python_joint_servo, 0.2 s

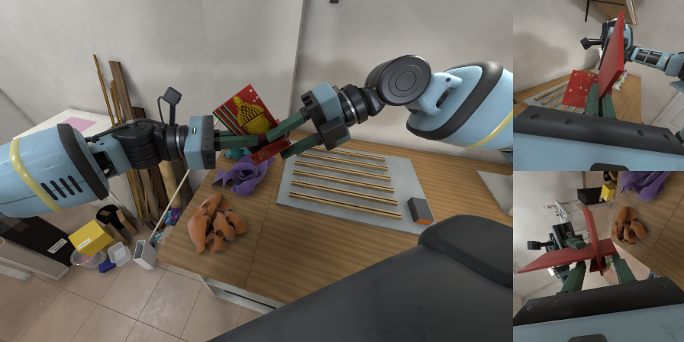R joints 99 70 -60 123 118 -52 59, 450 -173 272, 21 81 -54, -11 -53 -84, 48. L joints 114 22 -96 91 4 33 -98, 480 -124 278, -20 -98 -4, -98 20 0, 3. Torso joints 407. Base. Camera 188 -27 512, 64 -23 -73, -34 -94 0
right.servo_j([1.720, 1.230, -1.055, 2.153, 2.052, -0.904, 1.022])
right.gripper.move(0.048)
left.servo_j([1.996, 0.392, -1.674, 1.581, 0.068, 0.584, -1.718])
left.gripper.move(0.003)
torso.move(0.407)
base.move(0.000, 0.000, 0.000)

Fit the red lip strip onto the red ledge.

right.servo_j([1.720, 1.235, -1.051, 2.154, 2.056, -0.904, 1.021])
right.gripper.move(0.051)
left.servo_j([1.995, 0.393, -1.674, 1.580, 0.068, 0.585, -1.719])
left.gripper.move(0.000)
